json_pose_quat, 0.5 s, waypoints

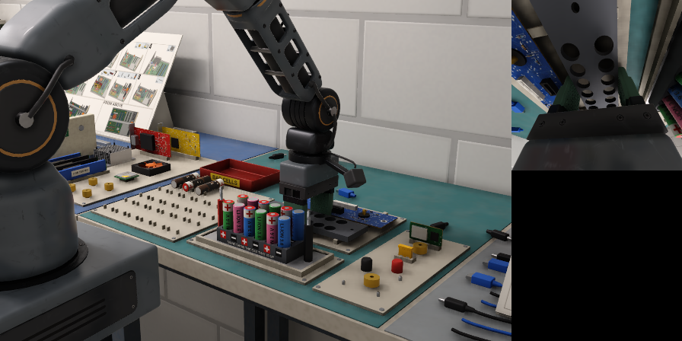R 558 -80 821, -1 0 -100, -100 8 1, 59. Base. Camera -319 -603 1213, 78 56 -29, 58 -81 -1
{"arm": {"position": [0.558, -0.080, 0.821], "rotation": [0.004, 0.679, -0.734, -0.002], "gripper": 0.059}, "base": [0.000, 0.000, 0.000]}

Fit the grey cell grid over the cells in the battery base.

{"arm": {"position": [0.519, -0.078, 0.900], "rotation": [0.005, 0.682, -0.731, -0.002], "gripper": 0.054}}
